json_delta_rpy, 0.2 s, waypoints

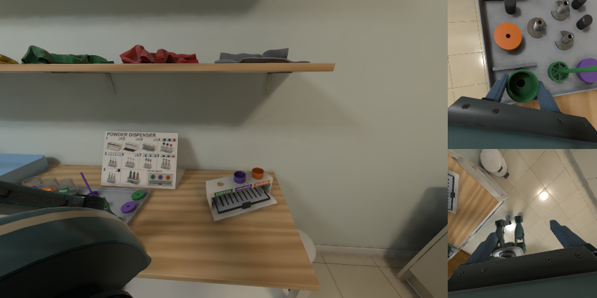R 404 -255 497, 0 0 -100, 0 -100 0, 110. L 122 588 40, -7 41 -91, 98 18 1, 57. Base. Head 34 27. Camera 105 52 553, 74 50 -45, 56 -83 0

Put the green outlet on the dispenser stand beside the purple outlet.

{"right": {"position": {"x": 0.7, "y": 0.4, "z": 0.1}}, "left": {"position": {"x": 0.0, "y": 0.0, "z": 15.0}, "rotation": {"roll": -0.1, "pitch": 0.1, "yaw": 0.1}, "grip": 0.49}, "base": {"forward": -0.3, "left": 0.5, "turn_left": 0.0}}
